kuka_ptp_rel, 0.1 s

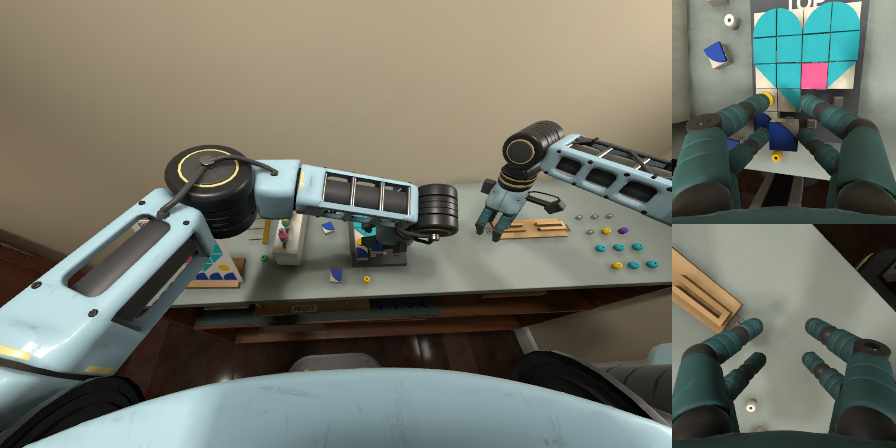R joints 92 73 -104 101 85 -92 -102, 416 -412 89, -19 -16 -97, -65 76 0, 36, tips 19 -26 131, 19 26 131, -19 26 131, -19 -26 131. L joints 86 -15 -101 80 -111 93 4, 402 -121 87, 34 20 -92, -1 -98 -21, 25, tips 19 21 131, 19 -20 131, -19 -21 131, -19 21 131. Torso joints 734. Base. Head -3 56. Camera 124 -7 572, 55 -3 -83, -5 -100 0

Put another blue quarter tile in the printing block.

L: GRIP(24.7)
